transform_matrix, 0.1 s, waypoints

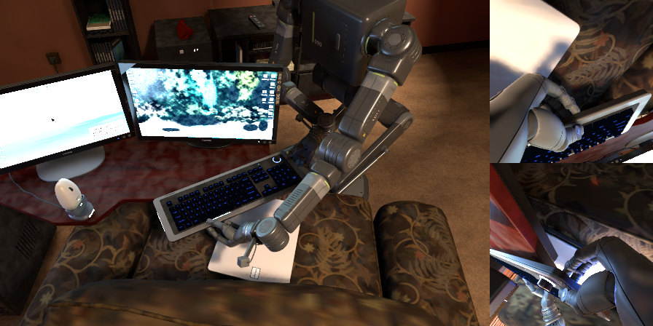R 307 103 634, 92 27 28, 29 2 -96, 10, tips 16 35 124, 24 59 125, 7 59 125, -10 42 56, -22 41 51. L 664 196 631, 42 -91 3, -2 3 100, 13, tips 16 -35 124, 21 -63 126, 4 -63 125, -12 -61 122, -27 -61 109. Camera 894 733 1515, -37 -58 -73, -84 54 1
right matrix: 0.262 0.290 0.920 0.307 -0.963 0.016 0.269 0.103 0.064 -0.957 0.284 0.634; gripper: 0.010; thumb: 0.016 0.035 0.124; index: 0.024 0.059 0.125; middle: 0.007 0.059 0.125; ring: -0.010 0.042 0.056; little: -0.022 0.041 0.051
left matrix: 0.908 -0.018 0.418 0.664 0.418 0.027 -0.908 0.196 0.005 0.999 0.033 0.631; gripper: 0.013; thumb: 0.016 -0.035 0.124; index: 0.021 -0.063 0.126; middle: 0.004 -0.063 0.125; ring: -0.012 -0.061 0.122; little: -0.027 -0.061 0.109

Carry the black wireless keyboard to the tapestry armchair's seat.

right matrix: 0.261 0.301 0.917 0.307 -0.963 0.017 0.268 0.103 0.065 -0.954 0.294 0.636; gripper: 0.000; thumb: 0.020 0.068 0.107; index: 0.020 0.043 0.118; middle: 0.005 0.038 0.114; ring: -0.010 0.041 0.057; little: -0.021 0.041 0.051
left matrix: 0.910 -0.017 0.414 0.665 0.415 0.033 -0.909 0.197 0.002 0.999 0.037 0.632; gripper: 0.011; thumb: 0.015 -0.037 0.124; middle: 0.004 -0.064 0.125; ring: -0.012 -0.061 0.121; little: -0.027 -0.060 0.109
